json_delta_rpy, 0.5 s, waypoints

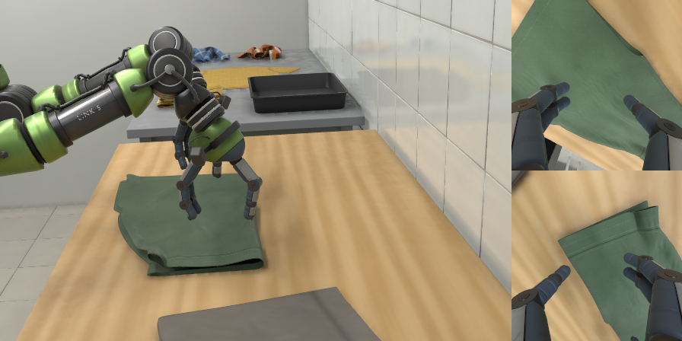R 695 -92 87, 0 0 -100, -96 28 0, 77, tips 0 -47 145, 12 46 147, -12 46 147. L 654 159 86, 1 -1 -100, 63 -78 1, 77, tips 0 48 145, 12 -47 147, -12 -46 147. Base. Camera 735 -1158 500, 2 95 -31, 100 -3 -5

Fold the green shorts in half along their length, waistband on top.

{"right": {"position": {"x": 2.7, "y": -4.1, "z": -0.1}, "rotation": {"roll": 0.0, "pitch": 0.0, "yaw": -1.1}, "thumb": {"thumb_x": 0.0, "thumb_y": -0.3, "thumb_z": 0.0}, "index": {"index_x": 0.0, "index_y": -0.1, "index_z": -0.1}, "middle": {"middle_x": 0.0, "middle_y": 0.4, "middle_z": 0.0}}, "left": {"position": {"x": -3.0, "y": -5.3, "z": -0.4}, "rotation": {"roll": -0.1, "pitch": 0.1, "yaw": -1.6}, "thumb": {"thumb_x": 0.0, "thumb_y": 0.3, "thumb_z": -0.1}, "index": {"index_x": 0.0, "index_y": -0.4, "index_z": 0.0}, "middle": {"middle_x": 0.0, "middle_y": -0.1, "middle_z": -0.1}}, "base": {"forward": -0.2, "left": 0.0, "turn_left": 0.0}}
